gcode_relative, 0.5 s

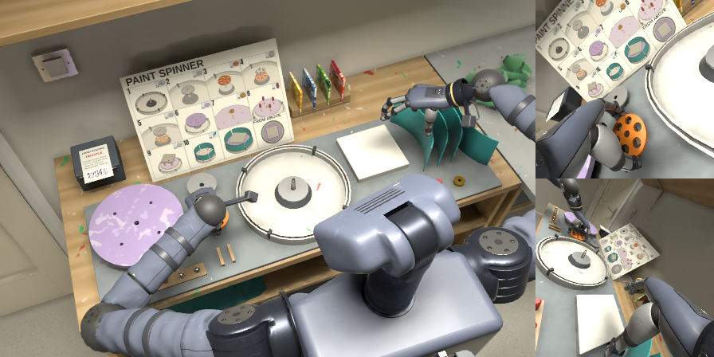R 541 -322 178, 15 20 -97, 57 78 25, 96, tips 15 -12 123, 24 105 124, 6 106 125, -10 40 66, -21 39 60. L 519 204 33, 0 0 -100, -100 -5 0, 73, tips 15 -3 125, 24 -91 125, 6 -90 125, -10 -41 61, -21 -40 55. Base. Camera -208 246 1199, 56 -15 -82, -30 -95 -3

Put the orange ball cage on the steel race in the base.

T2 G91 G1 X0.0 Y-5.5 Z52.2 A0.0 B0.0 C0.0 S58.0
T2 M100 (ring) 0.1 -1.3 -2.6
T2 M100 (little) -0.8 -0.5 -2.7
